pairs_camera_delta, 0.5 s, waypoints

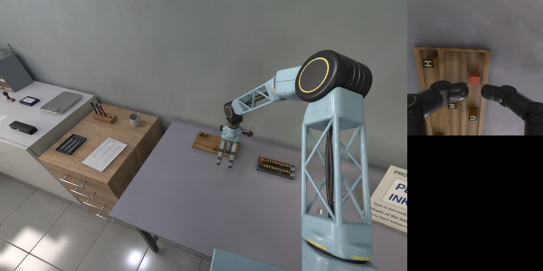R 146 70 1093, 0 69 73, -32 69 -65, 16, tips 0 -21 158, 30 125 157, 0 18 160, -30 125 157. Camera 1645, 0 -69 -72

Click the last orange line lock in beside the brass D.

position x=+0 y=+16 z=+17 rotation rx=+0.1 ry=+0.6 rz=+0.7 thumb thumb_x=+0 thumb_y=+0 thumb_z=+0 index index_x=+0 index_y=-1 index_z=+0 middle middle_x=+0 middle_y=+0 middle_z=+0 ring ring_x=+0 ring_y=+0 ring_z=+0
